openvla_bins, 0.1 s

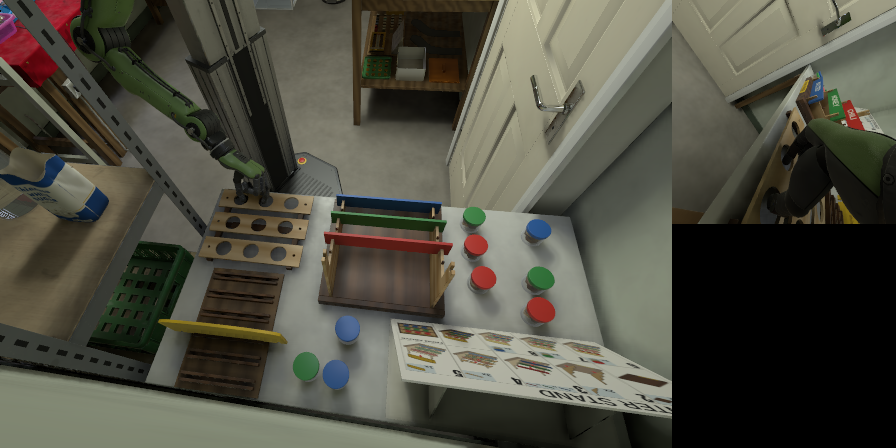R -228 -71 901, -2 87 49, 99 9 -12, 28, tips 15 17 125, 15 76 125, 6 43 74, -10 40 66. Base. Camera 741, -6 -52 -85

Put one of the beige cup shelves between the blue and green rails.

128 129 128 128 128 128 74 128 128 128 128 128 128 128 128 128 128 128 128 128 128 128
